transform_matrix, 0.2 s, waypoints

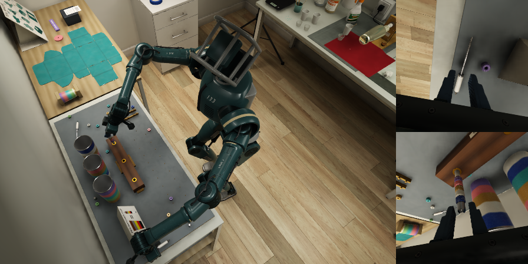R 622 -71 163, 50 -14 -86, 26 97 0, 26. L 534 511 54, -11 -4 -99, 26 -96 1, 26. Base. Camera 408 753 1287, -17 -51 -84, -95 32 -1
right matrix: -0.827 0.258 0.499 0.622 0.219 0.966 -0.137 -0.071 -0.517 -0.005 -0.856 0.163; gripper: 0.026
left matrix: 0.958 0.264 -0.112 0.534 0.261 -0.965 -0.042 0.511 -0.119 0.011 -0.993 0.054; gripper: 0.026
base: 0.000 0.000 0.000

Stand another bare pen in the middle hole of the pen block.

right matrix: -0.833 0.259 0.489 0.622 0.224 0.966 -0.129 -0.071 -0.506 0.002 -0.863 0.163
left matrix: 0.958 0.264 -0.112 0.535 0.261 -0.964 -0.042 0.511 -0.119 0.011 -0.993 0.048
